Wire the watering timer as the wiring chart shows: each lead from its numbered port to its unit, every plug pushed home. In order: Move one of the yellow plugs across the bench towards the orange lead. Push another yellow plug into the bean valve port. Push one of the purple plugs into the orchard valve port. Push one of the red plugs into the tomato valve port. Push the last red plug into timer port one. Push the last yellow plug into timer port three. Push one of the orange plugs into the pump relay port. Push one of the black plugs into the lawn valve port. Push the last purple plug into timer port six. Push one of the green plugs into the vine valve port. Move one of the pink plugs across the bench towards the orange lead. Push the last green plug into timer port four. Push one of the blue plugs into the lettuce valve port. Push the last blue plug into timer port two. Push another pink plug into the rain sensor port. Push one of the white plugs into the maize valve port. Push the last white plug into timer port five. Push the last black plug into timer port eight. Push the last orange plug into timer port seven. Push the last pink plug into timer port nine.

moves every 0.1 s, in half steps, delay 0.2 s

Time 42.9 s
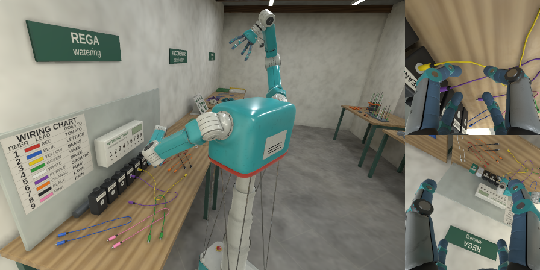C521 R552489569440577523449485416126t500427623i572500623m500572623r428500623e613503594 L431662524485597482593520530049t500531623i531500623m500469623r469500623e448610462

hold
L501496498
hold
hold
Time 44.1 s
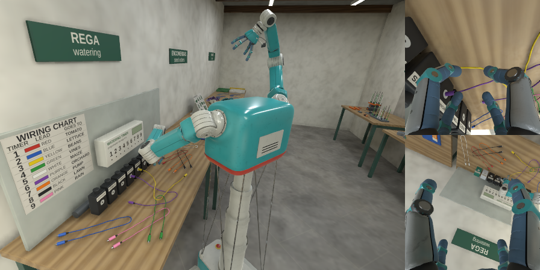C521 R557489575443577530438485423126t500427623i572500623m500572623r428500623e623503592 L429662542484597483596519521049t500531623i531500623m500469623r469500623e438610484

L502498501 B531493441
B529491452
B525489463
L499496497 B520487474
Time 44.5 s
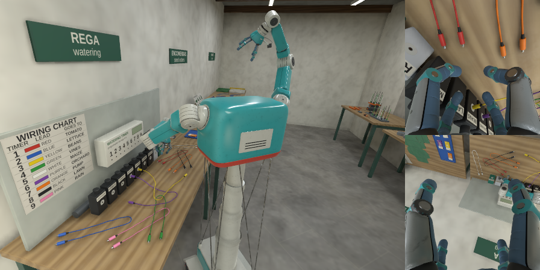C521 R569489586453577544421485441126t500427623i572500623m500572623r428500623e635503586 L437662587480597488598519496049t500531623i531500623m500469623r469500623e432610524

B515485489
R498496496 L498496496 B508484504
L499496494502500501500
hold
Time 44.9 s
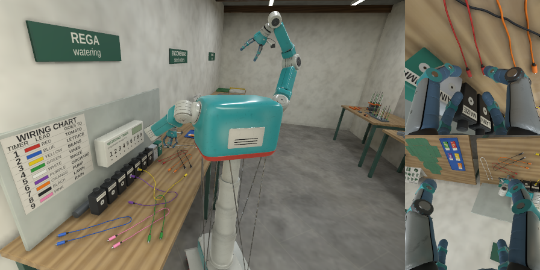C521 R573489592457577547416485448126t500427623i572500623m500572623r428500623e639503585 L441662604479597489597520487049t500531623i531500623m500469623r469500623e430610540

hold
R504498498
hold
hold
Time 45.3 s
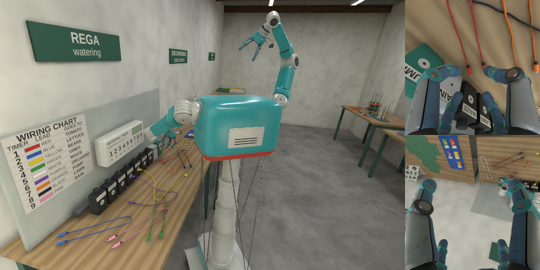C521 R571489591456577547417485447126t500427623i572500623m500572623r428500623e637503587 L440662601479597490597520489049t500531623i531500623m500469623r469500623e430611538

hold
hold
hold
L500496500
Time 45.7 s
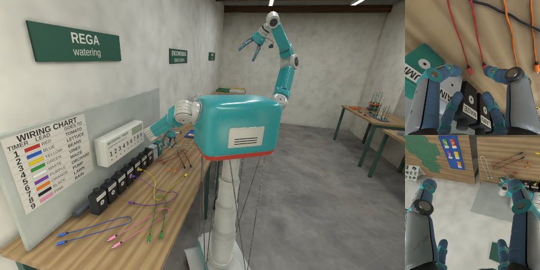C521 R571489592456577547417485447126t500427623i572500623m500572623r428500623e637503587 L440662601479597490597520489049t500531623i531500623m500469623r469500623e430611538

L492502497500498500500t500495500i495500500m500505500r504500500 B500500500
L481508490500492500500
L469522485500486500500t500495500i495500500m500505500r504500500
L461538479499480502500t500496500i496500500m500505500r504500500
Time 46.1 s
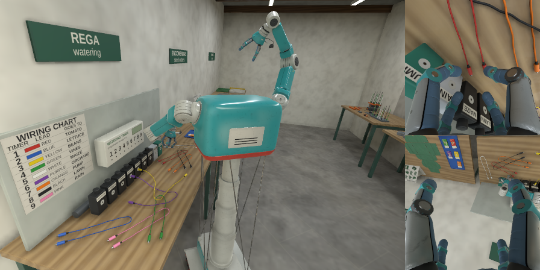C521 R571489593456577547417485446126t500427623i572500623m500572623r428500623e637503588 L438663601479597489598520492043t500528623i528500623m500472623r471500623e429611537

L461548479499476502500t500499500i499500500m500501500r501500500
L463550483499478502500t500494498i491500497m500509497r508500498
R502498501 L470544487502482501500t500499500i499500500m500501500r502500500
L478534490502490501500t500496499i494500498m500506498r506500498
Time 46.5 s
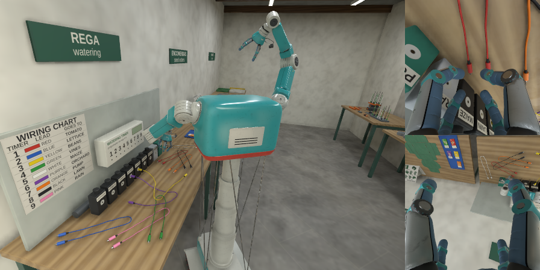C521 R571489592456577547417485446126t500427623i572500623m500572623r428500623e637503588 L429673596480597485598521507035t500524623i524500623m500476623r475500623e429614534

L487520491500496500500t500502501i503500501m500498501r499500501
L494506494m500498501
hold
hold
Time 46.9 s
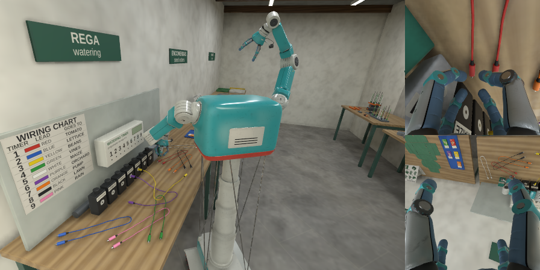C521 R571489592456577547417485446126t500427623i572500623m500572623r428500623e637503588 L426679594481597484597521512030t500522623i521500622m500479622r478500622e430615532

hold
L502508501t500495500i496500500m500505500r504500500
L501528503
L499540504t500495500i496500500m500505500r505500500
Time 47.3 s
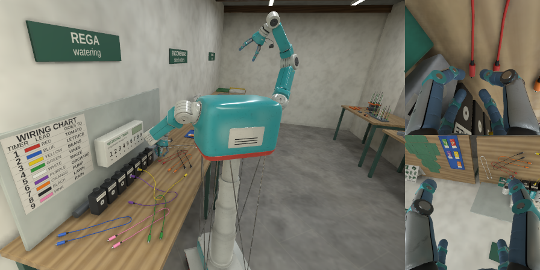C521 R571489592456577547417485446126t500427623i572500623m500572623r428500623e637503588 L426679595481597484597521512032t500523623i523500623m500477623r477500623e430615532

L499538504501502503500t500495500i496500500m500505500r505500500
L501530503t500495500i496500500m500505500r505500500
L501518498t500495500i496500500m500505500r505500500
R499496497 L499508497t500495500i495500500m500505500r505500500
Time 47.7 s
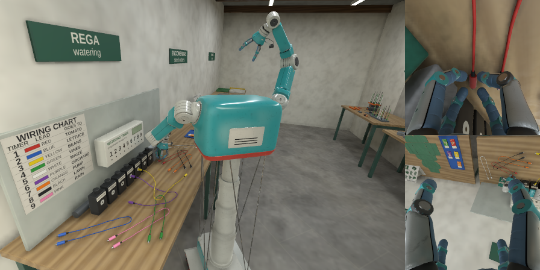C521 R571489592456577547417485447126t500427623i572500623m500572623r428500623e638503587 L426687596480597484597522511021t500517623i519500623m500483623r482500623e434617535

L499504497t500495500i495500500m500505500r505500500
L499502497t500495500i495500500m500501500r501500500
L499504497t500501500i495500500m500500499r500500499
L499506497i495500500
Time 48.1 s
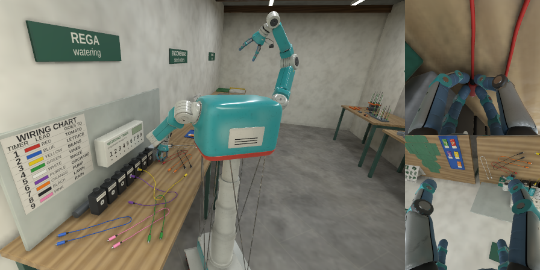C521 R571489592456577547417485447126t500427623i572500623m500572623r428500623e637503587 L426689596480597485597522511012t500511623i514500623m500486624r486500624e435618535

R498498499 L498506496500498500500t500495498i493500497m500509496r508500497
L498506496t500492497i491500494m500513494r512500495
Lt500491497i490500494m500514494r513500495
L498506496t500491496i489500493m500515493r514500493
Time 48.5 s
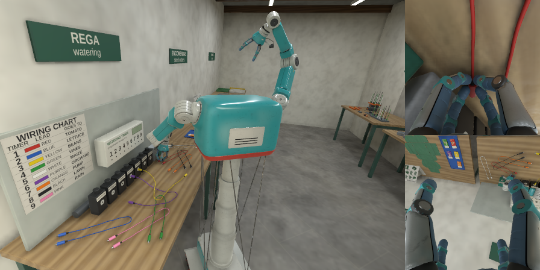C521 R571489592456577547417485446126t500427623i572500623m500572623r428500623e637503588 L426690596480597485597522512011t500510623i511500623m500486623r486500623e435618535

Lt500491495i488500493m500516492r515500492
Lt500490494i487500492m500518491r516500491
L498504496i486500492m500519490r517500491
Lt500489494i484500491m500520489r519500490
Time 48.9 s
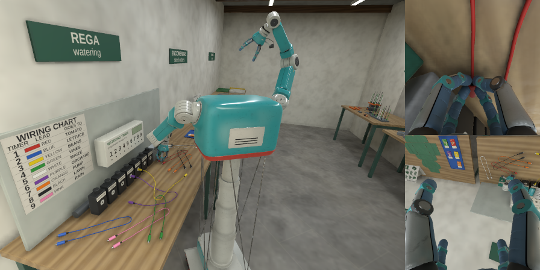C521 R572489592456577547417485446126t500427623i572500623m500572623r428500623e637503587 L426690596480597485597522512009t500509623i510500622m500486624r486500623e435618535

Lt500488493i483500490m500521488r520500489
Li482500489m500522487r521500488
Lt500486492i481500488m500524486r522500487
Lt500486491i480500487m500525485r523500485
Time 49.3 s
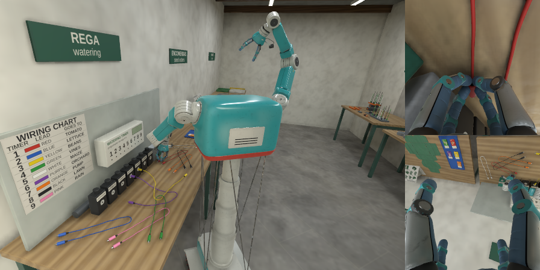C521 R571489592456577547417485447126t500427623i572500623m500572623r428500623e637503587 L426690596480597485597522512009t500509622i510500622m500486624r486500623e435618535

L499492497t500485490i479500486m500526484r524500484
L504472498t500484490i479500485m500527483r525500483
L511442505t500484489i478500484m500528481r526500482
L518416512t500483489i477500483m500529480r527500481
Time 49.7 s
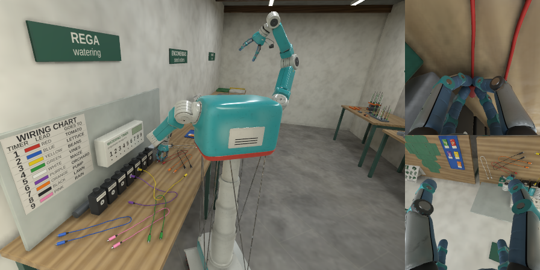C521 R571489592456577547417485447126t500427623i572500623m500572623r428500623e637503587 L426689596480597484597522512008t500508622i509500622m500486624r486500623e434618534

L525398524504504498500t500483489i477500483m500530479r528500480
L529388536511510495500t500483488i476500482m500531478r529500479
L534388546519516493500t500482488i475500481m500532477r530500478
L536394550525520490500t500481487i474500480m500533476r531500477e484470513
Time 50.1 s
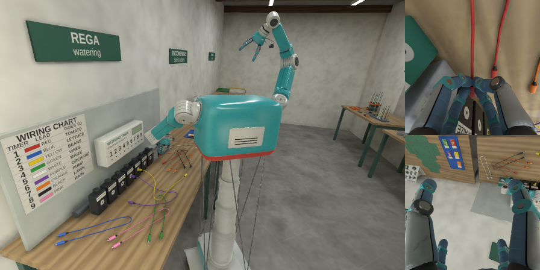C521 R571489592456577547417485447126t500427623i572500623m500572623r428500623e637503587 L431671600481597487597521510007t500507622i508500621m500486624r486500623e431613536

L538400556530522491500t500481486i473500479m500534474r532500475e486470515
L538406559530524494500t500480485i472500478m500534473r533500474
L537408560530524494500
L539408561532524495500
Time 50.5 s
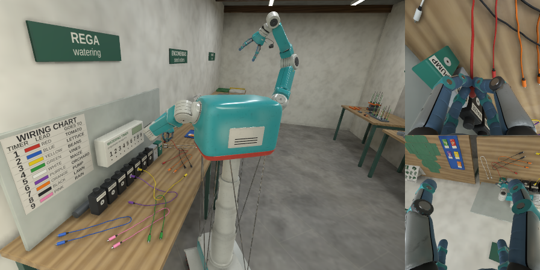C521 R571489592456577547417485447126t500427623i572500623m500572623r428500623e638503588 L438649612486599509599514498007t500507622i508500621m500486624r486500623e428607539

L543404552529522495500
L548396536525518498500
L544406495518512498500
L532430440510506499500e472490477
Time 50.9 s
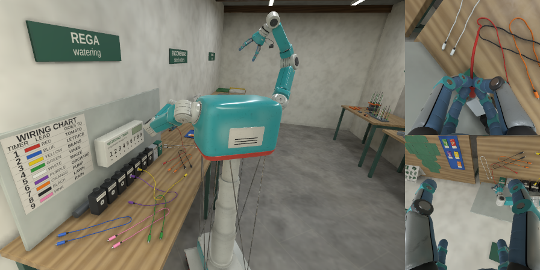C521 R571489592456577547417485447126t500427623i572500623m500572623r428500623e638503587 L447629625493594532598513484007t500507621i508500621m500486624r486500623e429602545

L515458407e451486451
L503482404e443476441
L496500418e452478442
L495506439e469492453
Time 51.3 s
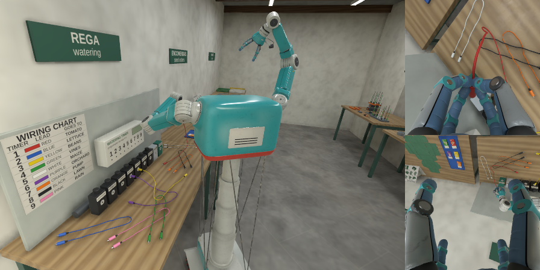C521 R571489592456577547417485447126t500427623i572500623m500572623r428500623e637503587 L453616613494592539597514481007t500506621i508500621m500486624r486500623e420598536

L495504463e485500471
L498502484
L501498496
hold
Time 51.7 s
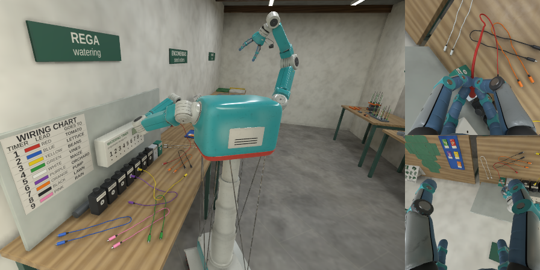C521 R571489592456577547417485447126t500427623i572500623m500572623r428500623e637503587 L453618602494592539597514481007t500506621i508500621m500486624r486500623e416598529

hold
hold
hold
hold
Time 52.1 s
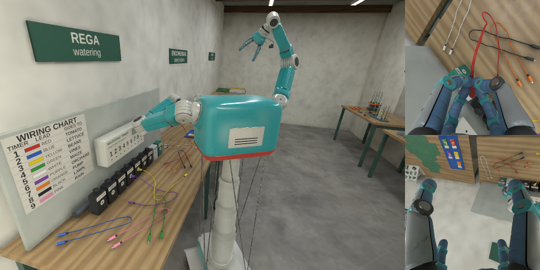C521 R571489592456577547417485447126t500427623i572500623m500572623r428500623e637503587 L453618602494592539597514481007t500506621i508500621m500486624r486500623e416598529

hold
hold
hold
hold
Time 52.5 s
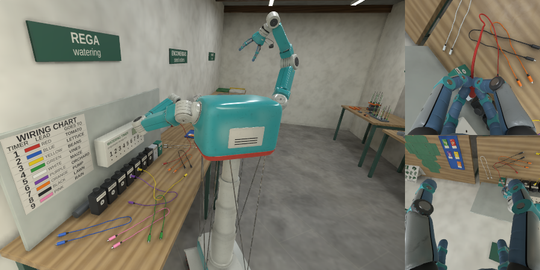C521 R571489592456577547417485447126t500427623i572500623m500572623r428500623e637503587 L453618602494592539597514481007t500506621i508500621m500486624r486500623e416598529

hold
B499500503
B495500514
B490500532
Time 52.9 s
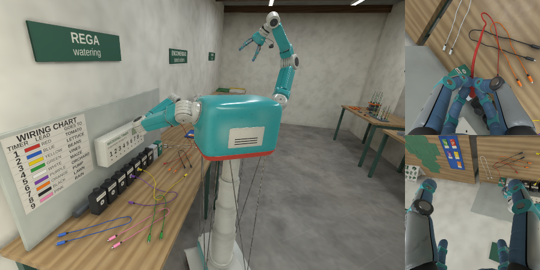C521 R571489592456577547417485447126t500427623i572500623m500572623r428500623e638503587 L453618602494592539597514481007t500506621i508500621m500486624r486500623e416598529

L500496493 B485500549
R501496491 L498496492 B482501559
L499496494500498500500 B480503567
R499498502 B479504573
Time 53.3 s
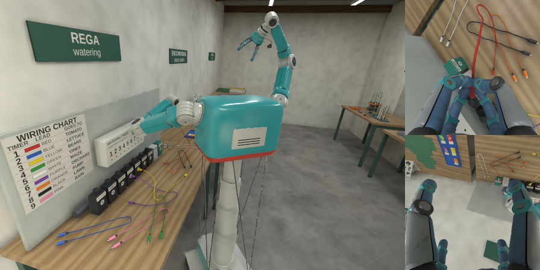C521 R565489588451577541423485437126t500427623i572500623m500572623r428500623e632503592 L446618584490592538599514492007t500506621i508500621m500486624r486500623e418598508

L500498500 B480505575
B483507570
B488508559
B493509543
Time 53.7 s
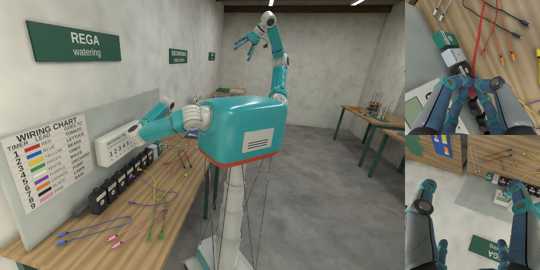C521 R558489582445577534434485427126t500427623i572500623m500572623r428500623e622503596 L440618560484592535599514508007t500506621i508500621m500486624r486500623e424598481

L498498503
L499498504
R504496501 L505496503500502500500
hold
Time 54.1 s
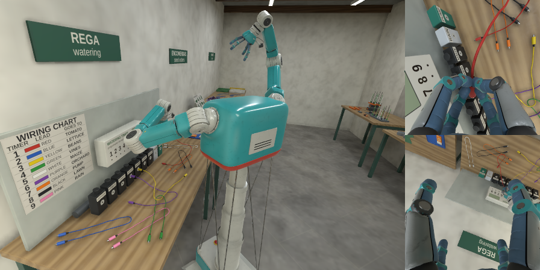C521 R552489582443577529439485422126t500427623i572500623m500572623r428500623e616503600 L437618551482592534598514516007t500506621i508500621m500486624r486500623e426598470

hold
hold
hold
hold
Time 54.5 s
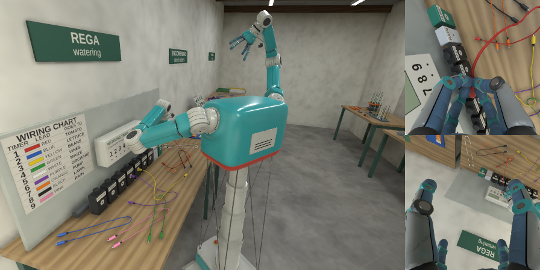C521 R552489581443577529440485422126t500427623i572500623m500572623r428500623e616503600 L437618551482592534598514515007t500506621i508500621m500486624r486500623e427598471

hold
hold
L492498480499502502500 B500500500
L480502461498506503500
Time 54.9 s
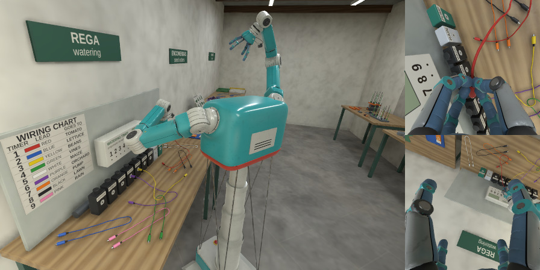C521 R552489582443577529440485422126t500427623i572500623m500572623r428500623e616503600 L437618551482592534598514515006t500506621i508500621m500486624r486500623e427598471

L475512443493516507500
L480526432486528510500
L486544426481538514500
L492558425479544517500
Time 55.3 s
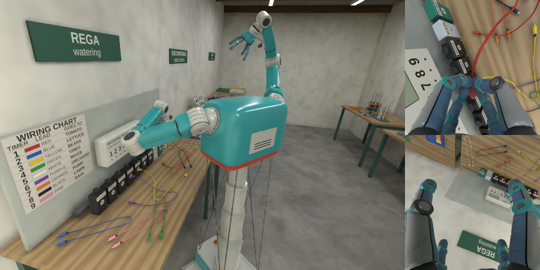C521 R552489582443577529440485422126t500427623i572500623m500572623r428500623e616503600 L433621542481593532598518506006t500506621i508500621m500486624r486500623e425596459

R500498500 L496570426477546516500
L497576428477546513500
L496578430477546513500
L493580431478546512500
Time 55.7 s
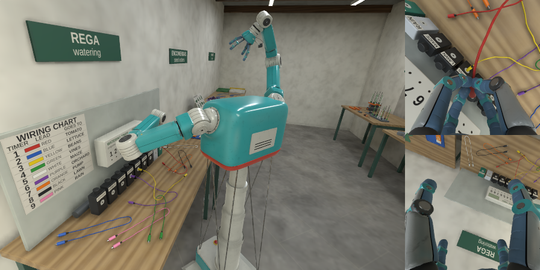C521 R552489582443577529440485422126t500427623i572500623m500572623r428500623e616503600 L432637524480596521590527466006t500506621i508500621m500486624r486500623e427594443

L487582432479544510500
L480582432479542510500
L470582433480542508500
L460580433481538507500
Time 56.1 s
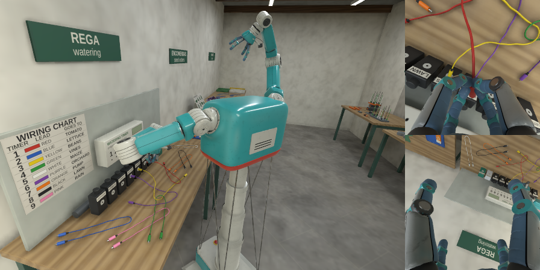C521 R552489582443577529440485422126t500427623i572500623m500572623r428500623e616503600 L429655509478597513571525434006t500506621i508500621m500486624r486500623e430592432

L446572436484530506500
L434562440488522504500
L425546458493514503500
L424528477
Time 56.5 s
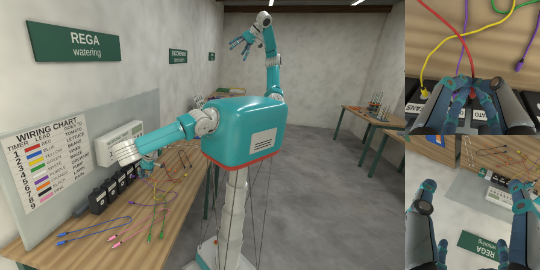C521 R552489582443577529440485422126t500427623i572500623m500572623r428500623e616503600 L420670497477597507554519418006t500505621i508500621m500486624r487500623e432590427

L439516494500500500500
L456508502
L476502504
hold
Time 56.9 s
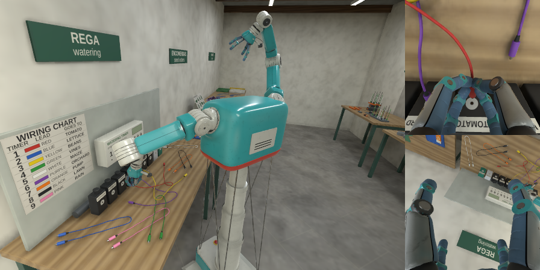C521 R552489582443577529440485422126t500427623i572500623m500572623r428500623e616503600 L405676493476597505551517416006t500505621i508500621m500486624r487500623e431590428

hold
hold
L496494502499500494500
L493492507498500492500e491492513
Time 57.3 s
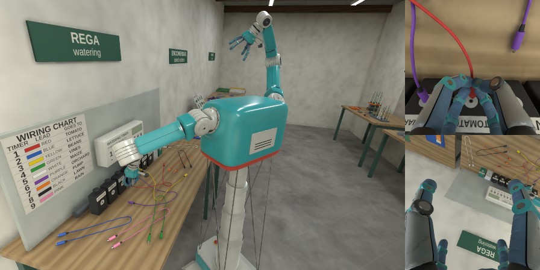C521 R552489582443577529440485422126t500427623i572500623m500572623r428500623e616503600 L403677493476597505551517416006t500505621i508500621m500486624r487500623e431591429

L490492508499500494500
L487494506
L487496501
L487496501
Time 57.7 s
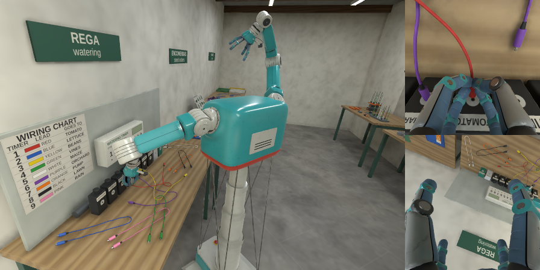C521 R552489582443577529440485422126t500427623i572500623m500572623r428500623e616503600 L401676494480598504552514416006t500505621i508500621m500486624r486500623e430590431

L486496503
L483496503
L482496505
L480496506
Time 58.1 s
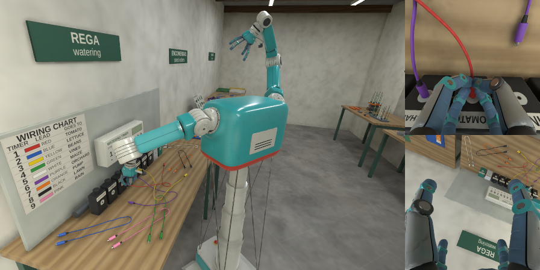C521 R552489582443577529440485422126t500427623i572500623m500572623r428500623e616503600 L400676494481598504552514415006t500505621i508500621m500486624r486500623e430590432

hold
hold
L494496501
L500496500
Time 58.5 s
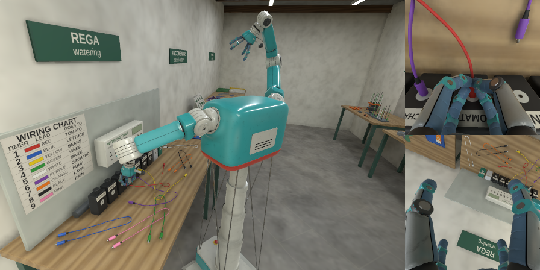C521 R553489582443577529440485422126t500427623i572500623m500572623r428500623e616503600 L399676495481598504552513415006t500505621i508500621m500486624r486500623e429590432

L503496499
L506496499
hold
hold
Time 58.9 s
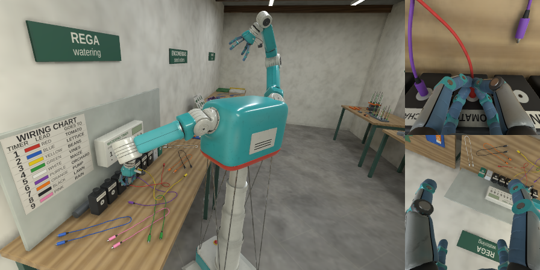C521 R552489582443577529440485422126t500427623i572500623m500572623r428500623e616503600 L399676495480598504552514416006t500505621i507500621m500486624r486500623e430590432

L501496498
hold
hold
hold
L503496499t500483488i475500479m500533475r531500476
